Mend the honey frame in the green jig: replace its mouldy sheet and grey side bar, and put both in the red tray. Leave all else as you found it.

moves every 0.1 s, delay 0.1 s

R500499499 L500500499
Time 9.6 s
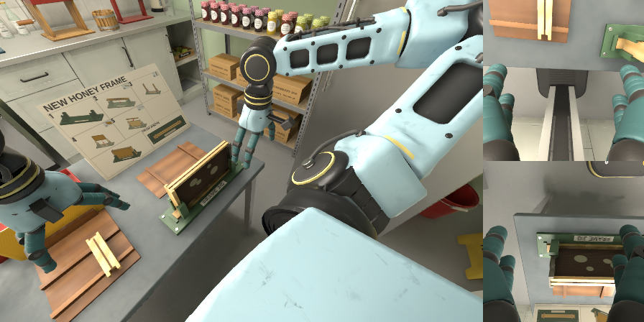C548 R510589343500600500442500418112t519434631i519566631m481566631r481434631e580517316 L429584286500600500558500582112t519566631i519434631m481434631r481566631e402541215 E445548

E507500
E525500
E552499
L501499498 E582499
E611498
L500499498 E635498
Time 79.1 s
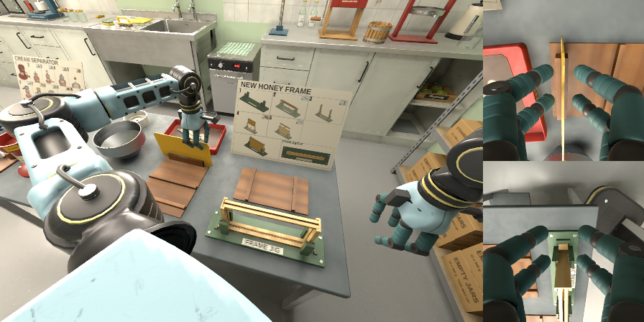C547 R579594290500600500475500403030t519477631i519523631m481523631r481477631e609547222 L462611378500600500470500404019t519518630i519483630m481483630r481517630e411553321 E545547

R540498490 Lt500501501i500499501m500499501r500502501
R524498494 Lt500500501r500500501
Lt500500501
R503500498 Li500499500
hold
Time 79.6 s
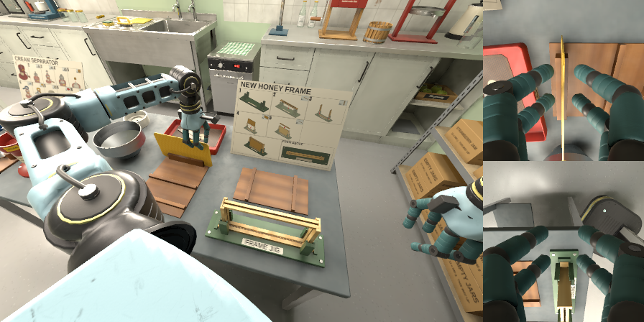C547 R593594287500600500475500403030t519477631i519523631m481523631r481477631e612548214 L462611378500600500470500404019t519518631i519482631m481482631r481518631e410553321 E545547

hold
Lt500494500i500505500m500505500r500494500
hold
Lt500494500i500505500m500505500r500494500
Lt500494500i500505500m500505500r500494500
Lt500494500i500505500m500505500r500494500
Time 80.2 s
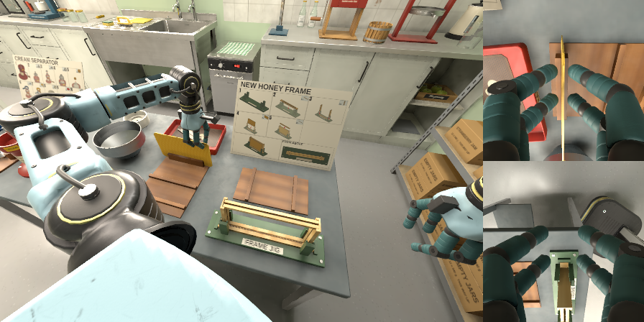C547 R593594287500600500475500403030t519477631i519523631m481523631r481477631e612548214 L462611378500600500470500404007t519511631i519487631m481487631r481511632e410553321 E545547

Lt500494500i500505500m500505500r500494500
Lt500495500i500505500m500505500r500495500
Lt500499500i500505500m500505500
Lt500497498i500504498m500504498r500495498
Lt500493496i500509495m500509495r500491495
Lt500490495i500513493m500513493r500486492
hold
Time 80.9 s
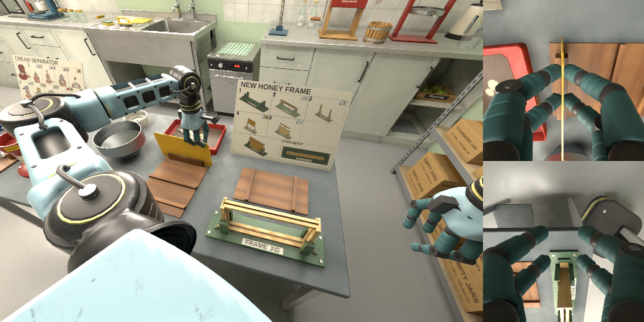C547 R593594287500600500475500403030t519477631i519523631m481523631r481477631e612548214 L462611378500600500470500404000t519505631i519492631m481492631r481505631e410553321 E545547

Li500512494
Lr500488494
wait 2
L500486498
L501472498
L502460497
L506457494
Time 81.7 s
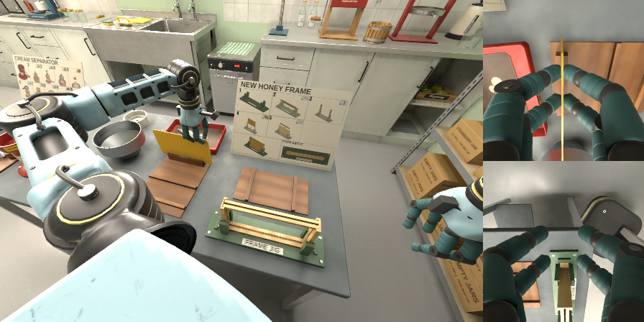C547 R593594287500600500475500403030t519477631i519523631m481523631r481477631e612548214 L463604378501600500470500404000t519505631i519492631m481492631r481505631e410553321 E545547

L520462481
L537468467500499501500
L549475456
L553477451500499501500
L554479450500499501500
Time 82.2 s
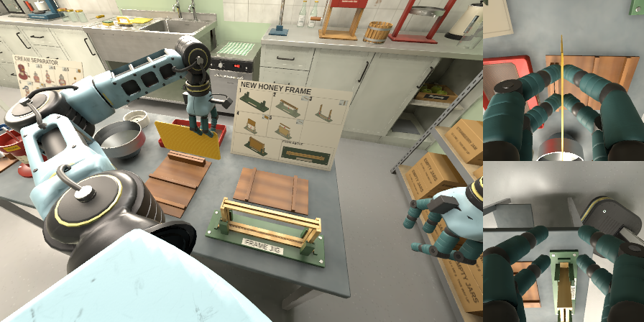C547 R593594287500600500475500403030t519477631i519523631m481523631r481477631e612548214 L475591367500600501471501404000t519505631i519492631m481492631r481505631e413552324 E545547

L554479450500499501500
L554479450500499501500
L554479449e543492528
L554479449499499501500e549488528
L555478450
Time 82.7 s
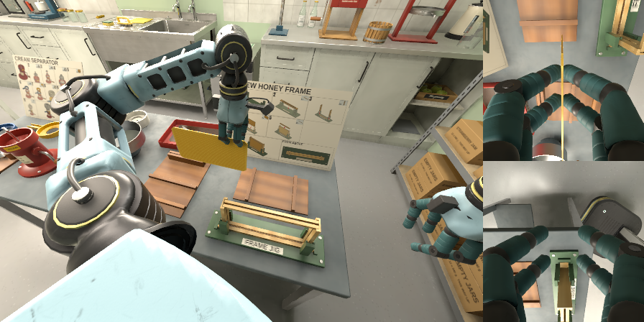C547 R592594287500600500475500403030t519477631i519523631m481523631r481477631e612548214 L498582346498600502473501404000t519505631i519492631m481492631r481505631e425551334 E545547

L554479450500499501500
L555479449
L554479449500499501500e566474511
L554479449e564464502
L552481451e562463495
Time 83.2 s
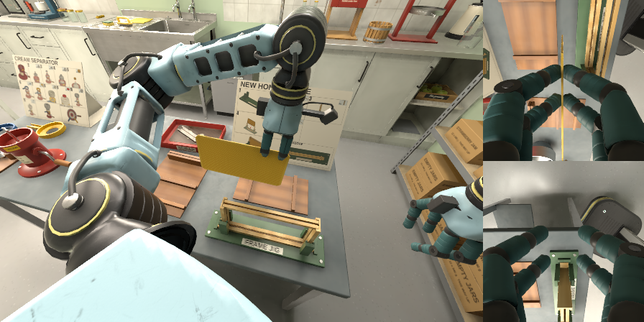C547 R592594287500600500475500403030t519477631i519523631m481523631r481477631e612548214 L524572323496600502474501403000t519505631i519492631m481492631r481505631e457540343 E545547

L549484453500499500500e558466489
L539491462e545473488
L528499473e531481489
L515505485499499499500e515493495
L507508493
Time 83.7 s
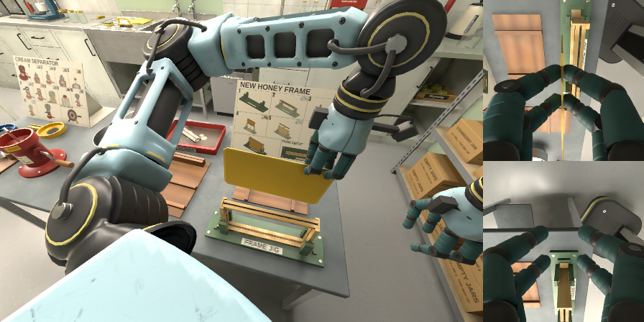C546 R592594287500600500475500403030t519477631i519523631m481523631r481477631e611548214 L539568309495600502475501403000t519505631i519492631m481492631r481505631e473529340 E545547

hold
L500503499
hold
hold
hold
hold
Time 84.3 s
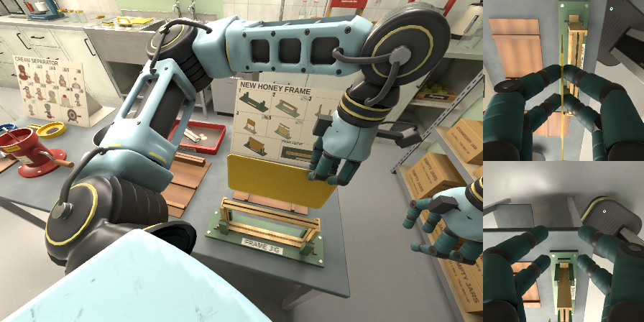C547 R592594287500600500475500403030t519477631i519523631m481523631r481477631e611548214 L540570308496600501475500403000t519505631i519492631m481492631r481505631e475529340 E545547

hold
L498500500
hold
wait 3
L498500492500500501500
L497501485500501502500
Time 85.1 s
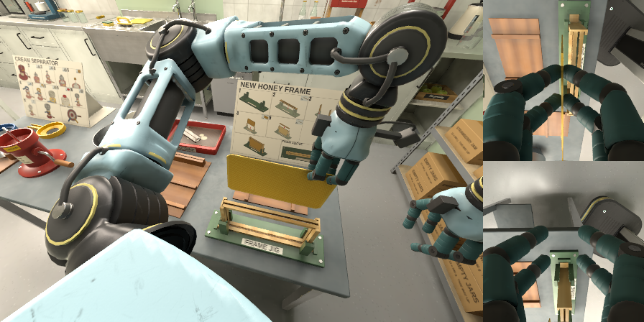C547 R592594287500600500475500403030t519477631i519523631m481523631r481477631e611548214 L540571308496600501475500403000t519505631i519492631m481492631r481505631e474529340 E545547

L495502480
L495503481
L496504485
L497504491
L498505496
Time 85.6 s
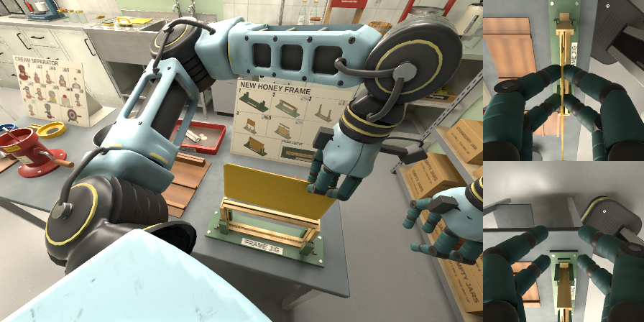C547 R592594287500600500475500403030t519477631i519523631m481523631r481477631e611548214 L538572301494600501475500403000t519505631i519492631m481492631r481505631e477529339 E545547

L499505498
L499506499
L499506499
L499506499
L499505499
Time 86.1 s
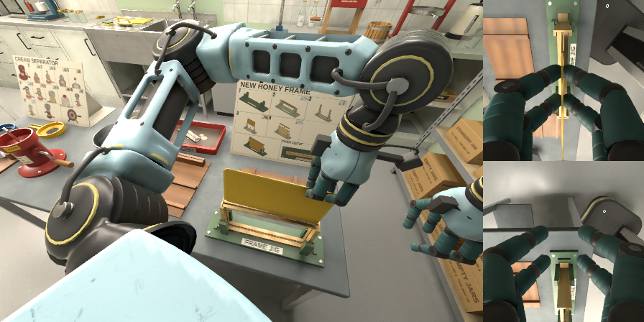C547 R592594287500600500475500403030t519477631i519523631m481523631r481477631e611548214 L538575301494600501475499403000t519505631i519492631m481492631r481505631e477530340 E545547

hold
L499502500
hold
hold
hold
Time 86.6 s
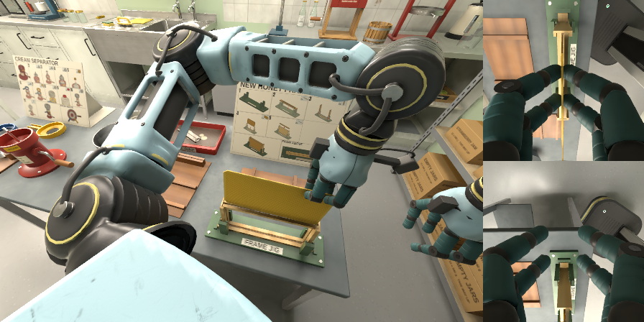C547 R592594287500600500475500403030t519477631i519523631m481523631r481477631e611548214 L538576301494600501475499403000t519505631i519492631m481492631r481505631e477531340 E545547

L498502499
L497504499500500499500
L496507500499500497500
L496508500499500496500t500493497m500513493
L495510500
L496512500499500498500
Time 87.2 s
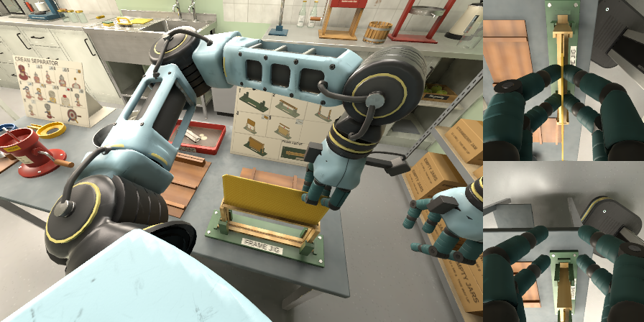C547 R592594287500600500475500403030t519477631i519523631m481523631r481477631e611548214 L537579301498600500475499403000t519505631i519492631m481492631r481505631e474533341 E545547

L498516500
L499520500
L499525499
L499528499e501509502
L499530499
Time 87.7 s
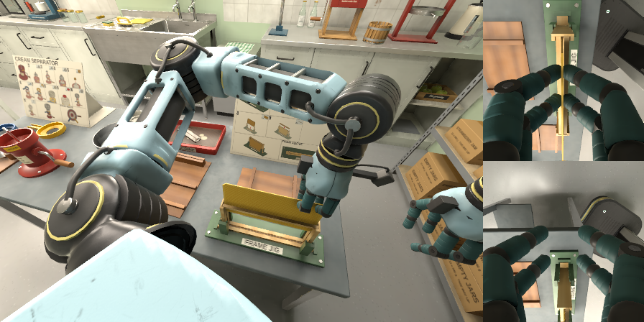C547 R592594287500600500475500403030t519477631i519523631m481523631r481477631e611548214 L537589301498600499475499403000t519505631i519492631m481492630r481505631e473537342 E545547

L499529499
L499527499
L499524499
L499518499
L499513499
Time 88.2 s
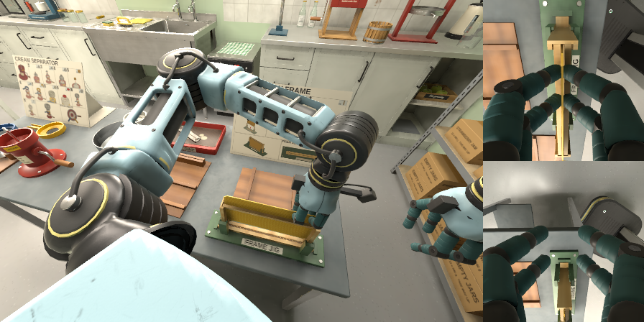C547 R592594287500600500475500403030t519477631i519523631m481523631r481477631e611548214 L537599301498600499475499403000t519505631i519492631m481492630r481505631e474540343 E545547

L499507499
hold
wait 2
Lt500494498i500509496m500510496r500491496
L499498500t500498500i500503499m500503499r500497499
Lt500501500i500499500m500499500r500501500
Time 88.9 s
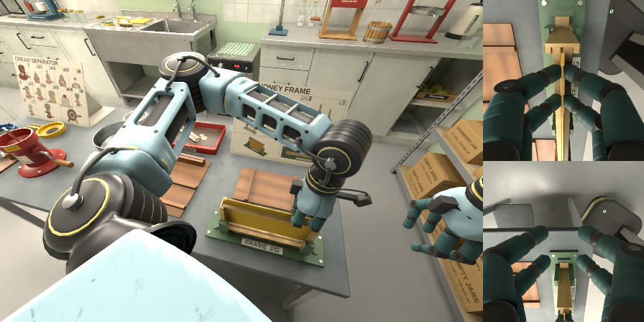C547 R592594287500600500475500403030t519477631i519523631m481523631r481477631e611548214 L537602301498600499475499403000t519505631i519492631m481492631r481506631e474542343 E545547

L499497499t500503500i500497500m500497500r500503500
L500497499t500505499i500495499m500495499r500505499
L500495499t500519499i500483499m500482499r500518499
L500485499t500520500i500482500m500482500r500520500
L499472499i500486500m500486500
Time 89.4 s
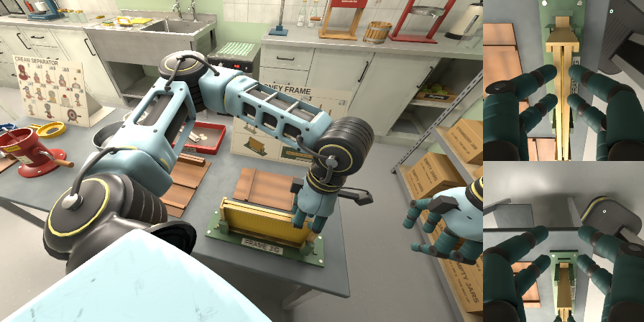C547 R592594287500600500475500403030t519477631i519523631m481523631r481477631e611548214 L537600301498600499475499403027t519521631i519478631m481478631r481520631e474541343 E545547

L499459499
L499451499i500498500m500498500e498478495
L499451499r500501500
L500455499
L500470499
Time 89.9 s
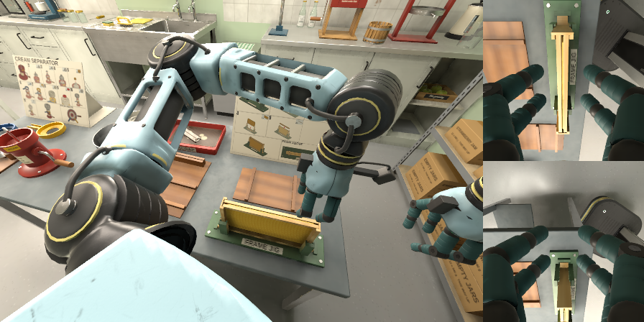C547 R592594287500600500475500403030t519477631i519523631m481523631r481477631e611548214 L537583301499600499475499403040t519528631i519472631m481472631r481528631e472535342 E545547

hold
hold
L499499499
hold
hold
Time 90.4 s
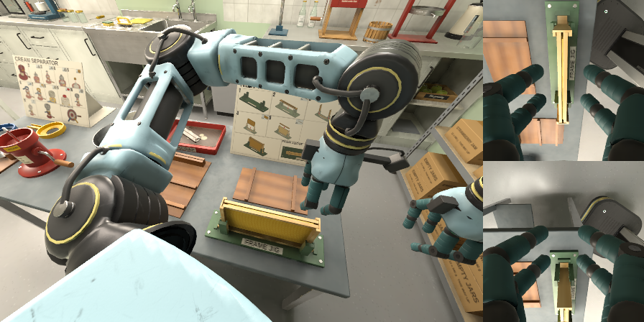C547 R592594287500600500475500403030t519477631i519523631m481523631r481477631e611548214 L537577301498600499475499403040t519528631i519472631m481472631r481528631e473532341 E545547

hold
hold
hold
hold
hold
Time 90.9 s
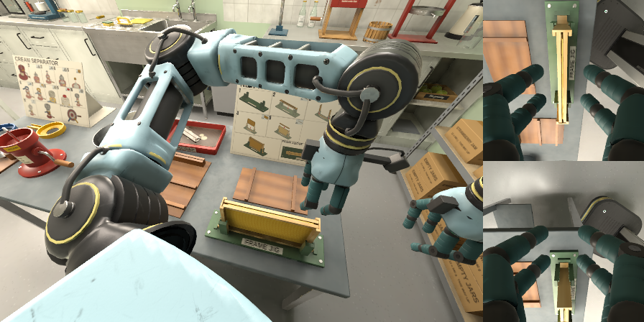C547 R592594287500600500475500403030t519477631i519523631m481523631r481477631e611548214 L537577301498600499475499403040t519528631i519472631m481472631r481528631e473532341 E545547

done
